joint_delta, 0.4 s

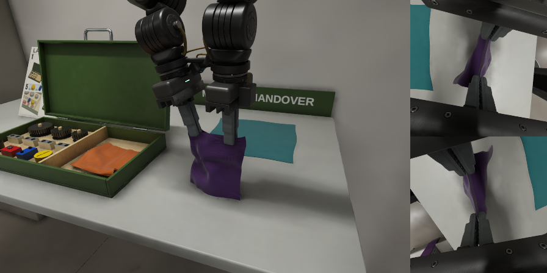R joints 77 4 -113 102 -69 -21 92, 406 -45 143, 7 1 -100, 99 9 7, 4. L joints 72 17 -109 110 -54 -30 89, 398 42 142, 10 -28 -96, -99 -9 -7, 2. Torso joints 944. Base. Camera -8 -280 367, 73 53 -42, 58 -82 -2

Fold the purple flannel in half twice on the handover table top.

R496499500449517514450503 L497504502458518523457498 B500500500
